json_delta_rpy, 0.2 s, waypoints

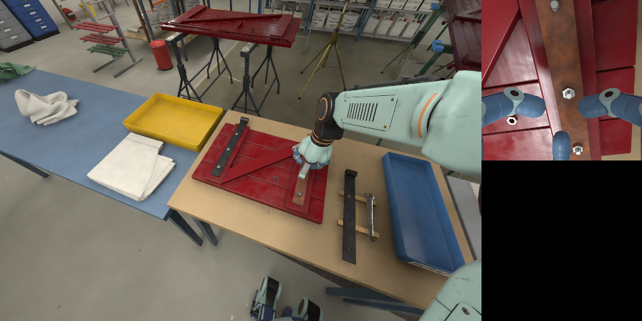R 431 199 81, 1 1 -100, -54 -84 -1, 35, tips 0 -25 132, 22 13 132, -22 13 132. Base. Camera 40 244 582, 52 27 -81, 46 -89 0

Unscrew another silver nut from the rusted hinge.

{"arm": {"position": {"x": 3.5, "y": -7.2, "z": -6.0}, "rotation": {"roll": -0.6, "pitch": 0.8, "yaw": -14.5}, "thumb": {"thumb_x": 0.0, "thumb_y": -0.5, "thumb_z": 0.4}, "index": {"index_x": -0.1, "index_y": -0.5, "index_z": 0.2}, "middle": {"middle_x": -0.1, "middle_y": 0.0, "middle_z": -0.1}}, "base": {"forward": -0.1, "left": 0.0, "turn_left": 0.0}}
